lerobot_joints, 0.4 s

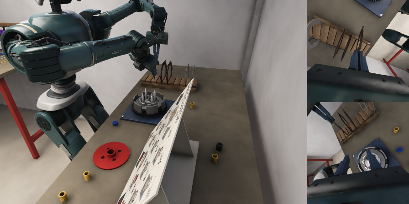R joints 100 37 -97 107 117 -49 -4, 423 13 205, -3 66 -75, 90 -30 -30, 51. L joints 121 53 -114 115 110 -89 -19, 387 237 193, -10 6 -99, -97 -24 8, 3. Torso joints 417. Base. Camera 689 -748 531, -27 81 -52, 95 30 -3
{"right_j1.pos": 99.7, "right_j2.pos": 36.9, "right_j3.pos": -96.6, "right_j4.pos": 107.3, "right_j5.pos": 116.9, "right_j6.pos": -49.3, "right_j7.pos": -3.5, "right_grip.pos": 46, "left_j1.pos": 120.7, "left_j2.pos": 52.8, "left_j3.pos": -114.4, "left_j4.pos": 114.6, "left_j5.pos": 109.6, "left_j6.pos": -89.3, "left_j7.pos": -19.5, "left_grip.pos": 3, "t1.pos": 417.3, "forward.pos": 0.0, "left.pos": 0.0, "turn_left.pos": 0.0}

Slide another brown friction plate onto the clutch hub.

{"right_j1.pos": 96.9, "right_j2.pos": 40.9, "right_j3.pos": -94.5, "right_j4.pos": 110.2, "right_j5.pos": 118.2, "right_j6.pos": -42.5, "right_j7.pos": -1.2, "right_grip.pos": 46, "left_j1.pos": 119.3, "left_j2.pos": 49.2, "left_j3.pos": -112.8, "left_j4.pos": 106.8, "left_j5.pos": 125.1, "left_j6.pos": -80.8, "left_j7.pos": 2.8, "left_grip.pos": 0, "t1.pos": 418.2, "forward.pos": 0.1, "left.pos": 0.1, "turn_left.pos": 0.0}
